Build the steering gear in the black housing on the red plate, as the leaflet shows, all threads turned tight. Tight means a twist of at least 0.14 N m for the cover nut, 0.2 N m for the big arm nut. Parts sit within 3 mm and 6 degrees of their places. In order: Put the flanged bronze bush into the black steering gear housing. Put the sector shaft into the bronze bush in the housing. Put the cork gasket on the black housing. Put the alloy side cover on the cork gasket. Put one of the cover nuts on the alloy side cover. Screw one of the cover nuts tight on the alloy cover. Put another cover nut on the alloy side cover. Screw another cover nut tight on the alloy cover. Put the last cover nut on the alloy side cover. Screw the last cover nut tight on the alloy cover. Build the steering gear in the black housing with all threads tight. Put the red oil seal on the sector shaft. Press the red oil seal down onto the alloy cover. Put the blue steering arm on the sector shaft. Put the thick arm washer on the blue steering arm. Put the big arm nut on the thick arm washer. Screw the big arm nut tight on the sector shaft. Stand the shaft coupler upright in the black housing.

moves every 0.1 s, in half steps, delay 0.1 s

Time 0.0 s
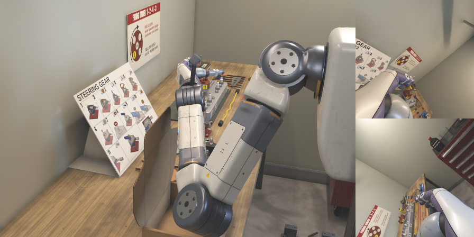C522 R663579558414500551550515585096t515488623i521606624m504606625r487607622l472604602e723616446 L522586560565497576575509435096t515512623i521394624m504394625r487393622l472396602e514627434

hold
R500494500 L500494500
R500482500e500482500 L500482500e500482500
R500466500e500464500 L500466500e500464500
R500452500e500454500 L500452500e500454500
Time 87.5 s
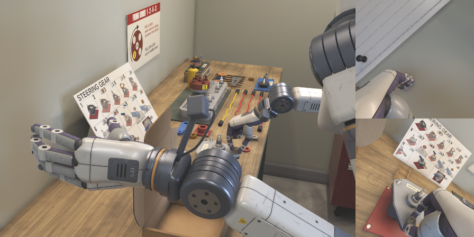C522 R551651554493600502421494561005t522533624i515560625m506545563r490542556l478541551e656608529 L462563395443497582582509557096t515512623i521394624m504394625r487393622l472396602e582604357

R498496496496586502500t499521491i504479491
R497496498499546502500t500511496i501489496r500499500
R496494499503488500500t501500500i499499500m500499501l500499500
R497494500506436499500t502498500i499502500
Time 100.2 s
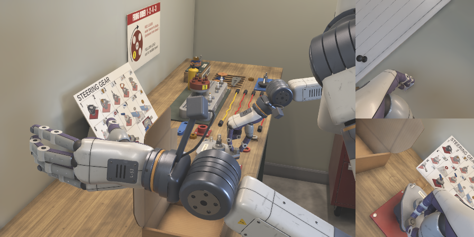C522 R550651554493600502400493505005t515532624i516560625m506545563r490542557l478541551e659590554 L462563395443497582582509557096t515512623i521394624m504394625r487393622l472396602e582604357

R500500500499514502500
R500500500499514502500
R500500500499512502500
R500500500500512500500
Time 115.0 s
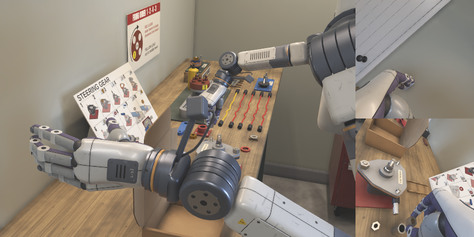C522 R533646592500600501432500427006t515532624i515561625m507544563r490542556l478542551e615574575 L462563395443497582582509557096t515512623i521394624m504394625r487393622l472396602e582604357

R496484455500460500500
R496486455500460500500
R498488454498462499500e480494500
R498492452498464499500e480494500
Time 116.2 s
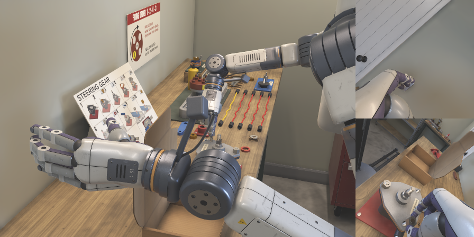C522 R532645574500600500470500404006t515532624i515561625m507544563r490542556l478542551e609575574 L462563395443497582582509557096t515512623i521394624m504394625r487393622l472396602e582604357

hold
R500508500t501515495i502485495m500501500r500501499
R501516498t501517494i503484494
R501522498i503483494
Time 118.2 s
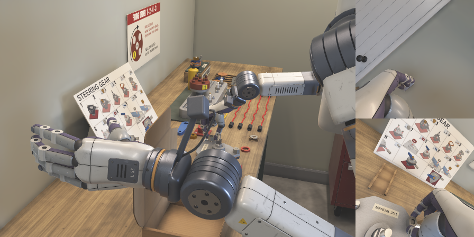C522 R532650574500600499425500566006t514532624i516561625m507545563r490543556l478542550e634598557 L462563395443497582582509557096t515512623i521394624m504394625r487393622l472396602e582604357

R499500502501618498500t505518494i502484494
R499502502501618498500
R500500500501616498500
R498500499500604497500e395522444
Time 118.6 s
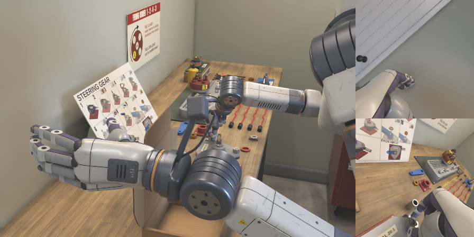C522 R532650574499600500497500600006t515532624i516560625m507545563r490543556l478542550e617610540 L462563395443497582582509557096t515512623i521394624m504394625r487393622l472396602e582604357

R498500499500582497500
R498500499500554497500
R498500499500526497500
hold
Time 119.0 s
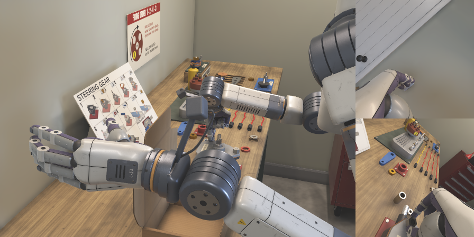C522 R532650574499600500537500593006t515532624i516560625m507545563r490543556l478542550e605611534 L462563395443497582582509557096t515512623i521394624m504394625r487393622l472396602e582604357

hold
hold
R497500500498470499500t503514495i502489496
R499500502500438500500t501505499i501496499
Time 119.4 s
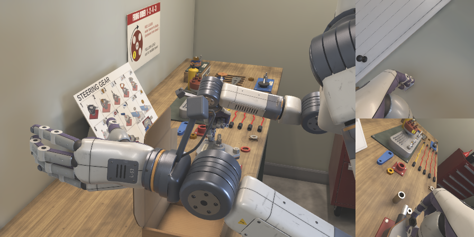C522 R532650574500600500532500595006t515532624i515561625m507545563r490543556l478542550e606611535 L462563395443497582582509557096t515512623i521394624m504394625r487393622l472396602e582604357

R500500500500410500500t500499500i500501500e591486549
R500500500500392500500t500497500i500503500
R500500500498384499500t500496500i500504500
R503502500497382500500e599442579
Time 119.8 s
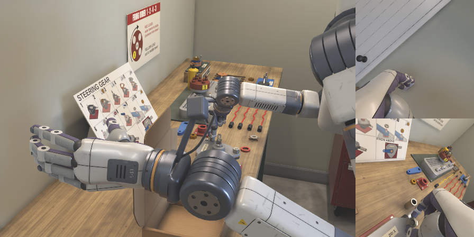C522 R532650574501600500463500593012t515528624i516564625m507545563r490543556l478542550e624606547 L462563395443497582582509557096t515512623i521394624m504394625r487393622l472396602e582604357

R501500498499382502500i500501500
R501500498499382502500t500499500m500500501r500500501l500500501
R501498498497392500500i500501500m500499505r500499504l500498504
R502498501497400500500m500498507r500497505l501497504
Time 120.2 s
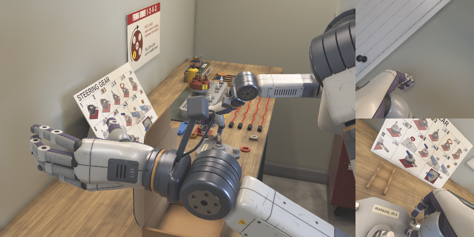C522 R532650573501600500407501537014t515527624i516565625m507545564r490542557l478541552e636591563 L462563395443497582582509557096t515512623i521394624m504394625r487393622l472396602e582604357

R500500503499408502500m500497505r500498506l500499504e492426559
R500500503499416502500m499499504r500499503l501500502
R500498503499422502500i500501500m499499503r500500502l500500502
R500498500497418500500r500500502
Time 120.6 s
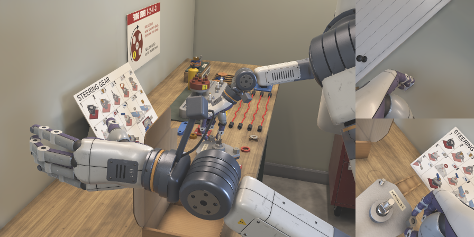C522 R532650574501600501402501478013t515527624i516567625m506542571r490540562l478540556e633580571 L462563395443497582582509557096t515512623i521394624m504394625r487393622l472396602e582605357

R500498500497412500500i499500500m500500502l500500502
R498500499499406502500m500501502r500500502
R497500500499396502500r500500502l501500502
R498500499500388500500r500500502
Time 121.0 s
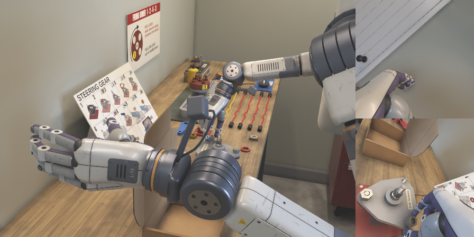C522 R532650574500600500436500423014t515527624i515568625m506543573r490540565l478540558e620582571 L462563395443497582582509557096t515512623i521394624m504394625r487393622l472396602e582605357

R498498499500384500500m500501501
R500500500500382500500l500500501e377480485
R500500500501382498500
R502498501501386498500t500505500i500496500
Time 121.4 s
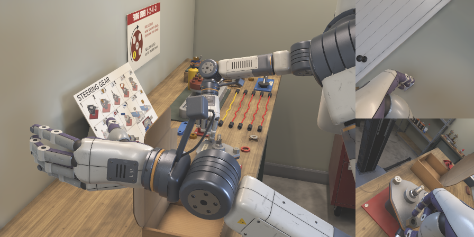C522 R532650574499600500513500401014t515527624i515567625m506543574r490540566l478539559e596579568 L462563395443497582582509557096t515512623i521394624m504394625r487393622l472396602e582604357

R500498500501400498500e418476477
R502500501501418498500i501495500
R502500501501450498500t500499500i501495500
R502502501501486498500i501495500
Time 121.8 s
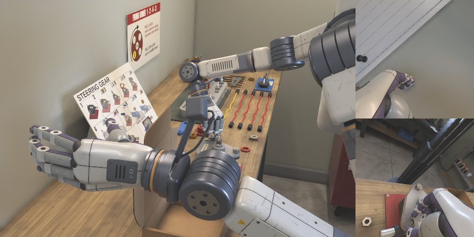C522 R532649573499600499565499424009t515529625i516563626m506543574r490540566l478539559e584575564 L462563395443497582582509557096t515512623i521394624m504394625r487393622l472396602e582604357

R502502501503524500500t500504499i500497499
R502502501503554500500t501514496i501489496m500500498r500500498l501500498
R500502503500580500500t501519495i502484494m500500497r500500497
R499500502500596500500t502515496i502487496m500500497l501500497
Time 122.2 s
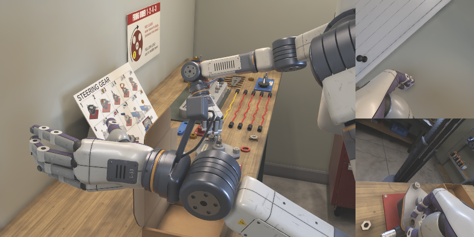C522 R532650574500600500537500407006t515531624i515561625m506544572r490540564l479539558e589577566 L462563395443497582582509557096t515512623i521394624m504394625r487393622l472396602e582604357

R502500501500604500500t502516495i503485494m500500497r500500497e596514528
R502500501500604500500t502518494i503482493m500500497r500500497l501500498
R502500501499604502500t502520493i503480492m500500497l500500498
R502500501502606501500t503522492i503478491m500500497r500500497l500500498
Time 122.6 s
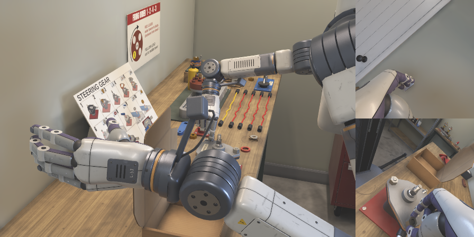C522 R532650574501600500465500406006t514532624i515561625m506544569r490540561l479540555e609580571 L462563395443497582582509557096t515512623i521394624m504394625r487393622l472396602e582604357

R502500501502606501500i504478491m500500497l500500498
R502500501500604503500m500500497r500501497l500501498
R502498501500598503500m500500497l500501498e579482507
R502500501500590500500e560488502
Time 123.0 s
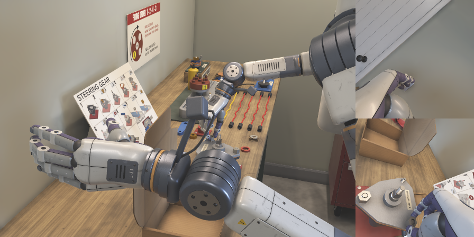C522 R532650574501600500412501453005t515533624i515561625m506544565r490541558l479540553e628579572 L462563395443497582582509557096t515512623i521394624m504394625r487393622l472396602e582604357

R500500500500586500500m500501498r500501498l500501498e550518482
R500498497502586501500e543556454
R501498498502588501500e532584429
R500500500502596501500m500500499r499502499l500501500
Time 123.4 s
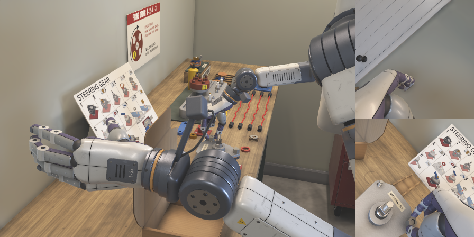C522 R532650574500600500401501512006t514532624i515561625m507545563r490541556l478541551e637588565 L462563395443497582582509557096t515512623i521394624m504394625r487393622l472396602e582604357

R500500500500604500500
R500498500501608498500
R500498500501602498500
R500498500503590500500
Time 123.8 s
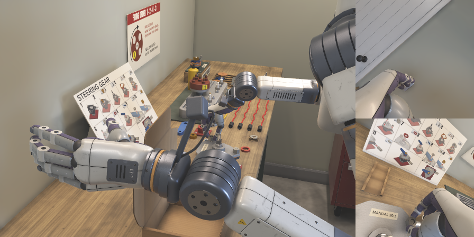C522 R532650574500600499433501574006t515532624i516561625m507545563r490543556l478542551e632604549 L462563395443497582582509557096t515512623i521394624m504394625r487393622l472396602e582604357

R500498500503572500500
R500498500501542498500t502518494i503481493
Rt501511497i502488496
Rt501509497i502491497
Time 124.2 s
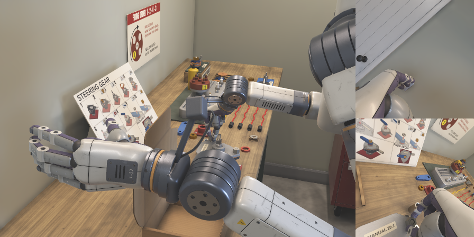C522 R532650574500600500462500592006t515532624i515561625m507545563r490543556l478542551e625610541 L462563395443497582582509557096t515512623i521394624m504394625r487393622l472396602e582604357

hold
R501498498t500509497i501491497
R501498498500482500500t500505499i500496499
R500498500500454500500t500500501i499500500
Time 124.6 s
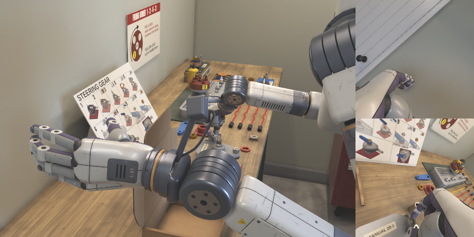C522 R532650574500600500458500591007t516531624i516561625m507545563r490543556l478542551e626609542 L462563395443497582582509557096t515512623i521394624m504394625r487393622l472396602e582604357

R501500498500424500500t500498500i500502500
R501500498500400500500t500496500i500504500
R503502500497392500500
R500500500497394500500
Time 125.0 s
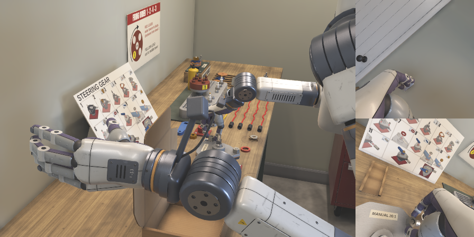C522 R532650574501600500412501548013t516528624i515566625m507545563r490543556l478542551e636598556 L462563395443497582582509557096t515512623i521394624m504394625r487393622l472396602e582604357

R500500500497400500500
R500500500499404502500t500499500m500500501e487428565
R502500501499408502500m500499505r500499502l500500503e472430559
R500500503499410502500i500501500m500498507r500498506l501498505
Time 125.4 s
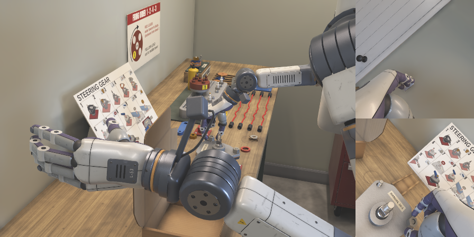C522 R532650573501600501402501482014t516527624i515566625m507544564r490543556l478542551e634584569 L462563395443497582582509557096t515512623i521394624m504394625r487393622l472396602e582604357

R499498504497412500500m500499508r500499504l501497506
R498500499497408500500t499500500r500499507
R498498499497398500500m500501503l500500502
R498500499499390502500m500500502r500499503l500500502
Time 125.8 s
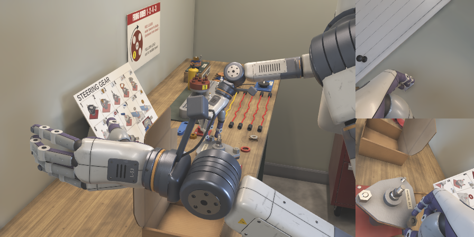C522 R532650574501600500432501426014t515526624i516567625m507543572r490541564l478539557e621583571 L462563395443497582582509557096t515512623i521394624m504394625r487393622l472396602e582604357

R498500499499384502500m500500502r500500502
R498500499500386500500
R500500500501386498500r500500501l501500501e382472486
R500500500501390498500t500505500i499496500m500500501
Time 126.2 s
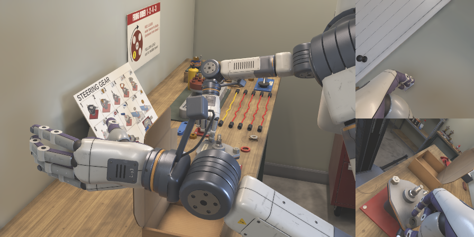C522 R532650573499600499506499400014t515526624i516567625m507543573r490541566l478539559e598580568 L462563395443497582582509557096t515512623i521394624m504394625r487393622l472396602e582604357

R500498503501404498500
R500498503501426498500t500505500i500496500
R502500501501460498500t500499500i500495500
R500502500503494500500i501495500
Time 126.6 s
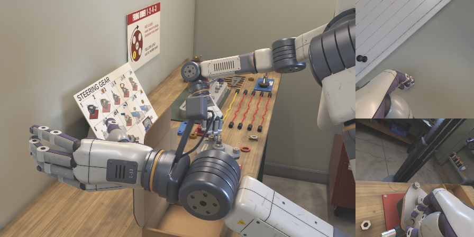C522 R532650574500600499556499417008t515530625i515563625m507543574r490540566l479539559e585577564 L462563395443497582582509557096t515512623i521394624m504394625r487393622l472396602e582604357

R502502501503530500500t500502500i500499500
R502502501501558498500t501512497i502491497m500500499r500500499l500500499
R500502503500582500500t502521494i503483493m500500497r500500497l500500497
R500502500500598500500t503524491i504477490e591518524
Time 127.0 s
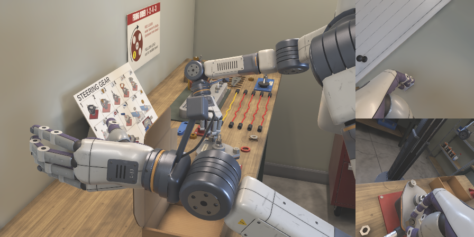C522 R532650574500600500524500403006t514532624i516561625m507543573r490541565l479539558e592579567 L462563395443497582582509557096t515512623i521394624m504394625r487393622l472396602e582604357

R502500501500606500500m500500497r500500497
R502500501499606502500t503523492m500500497r500500497l501501498
R502500501500606503500m500500497l501501498
R502500501502606501500m500500497r500500497l501501498
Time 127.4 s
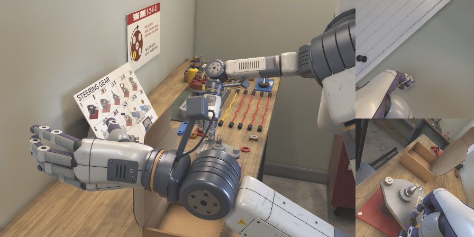C522 R532650574500600500451500413005t514533624i516561625m507543569r490540561l479540555e614583570 L462563395443497582582509557096t515512623i521394624m504394625r487393622l472396602e582604357

R502500501500604500500m500500497l500500498e597492506
R502500501499600502500m500500497r500501497l500500498
R500500500500594503500e570494496
R500500500502590501500t504523492m500500497r500501498l500501498e556524477
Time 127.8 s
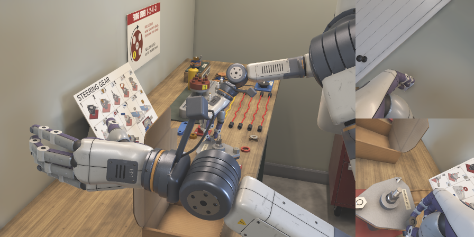C522 R532650574501600500407501465004t514533624i516561625m507544566r490541558l478541553e631581571 L462563395443497582582509557096t515512623i521394624m504394625r487393622l472396602e582604357

R498498499502590501500e544558450
R500498500500592500500m500501498r500501498e529572437
R500500500500594500500
R500500500503600500500
